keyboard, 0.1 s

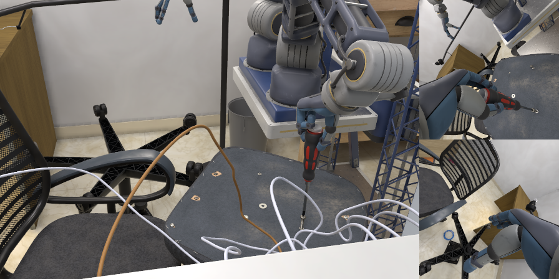R -90 337 1220, 0 100 0, -98 0 -18, 81, tips 13 -10 103, 18 89 104, 3 90 105, -11 90 102. L 196 410 690, -3 100 4, 46 4 -89, 21, tips 12 -20 104, 19 -53 105, 5 -55 105, -8 -36 47. Camera 1289, 0 51 86, 100 -1 0

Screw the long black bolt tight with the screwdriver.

L> a1 q10 x15
